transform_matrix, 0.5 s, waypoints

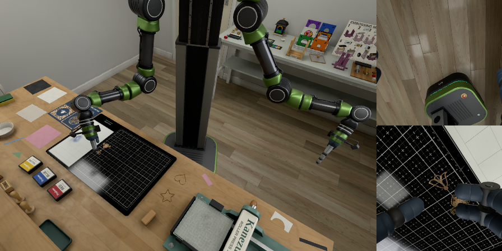R 458 -426 56, 0 0 -100, -84 -55 0, 31, tips 0 -24 129, 12 24 131, -12 24 131. L 311 716 86, 1 1 -100, 76 -64 0, 126, tips 0 75 145, 12 -74 147, -12 -74 147. Base. Camera 1044 95 898, -70 -8 -71, -15 99 4
right matrix: 0.546 -0.838 -0.001 0.458 -0.838 -0.546 -0.002 -0.426 0.001 0.002 -1.000 0.056; gripper: 0.031; thumb: 0.000 -0.024 0.129; index: 0.012 0.024 0.131; middle: -0.012 0.024 0.131
left matrix: 0.645 0.764 0.011 0.311 0.764 -0.645 0.010 0.716 0.015 0.002 -1.000 0.086; gripper: 0.126; thumb: 0.000 0.075 0.145; index: 0.012 -0.074 0.147; middle: -0.012 -0.074 0.147
base: 0.000 0.000 0.000

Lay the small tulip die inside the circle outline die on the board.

right matrix: 0.558 -0.830 -0.003 0.457 -0.830 -0.558 -0.003 -0.427 0.001 0.004 -1.000 0.003; gripper: 0.026; thumb: 0.000 -0.021 0.129; index: 0.012 0.021 0.130; middle: -0.012 0.021 0.130
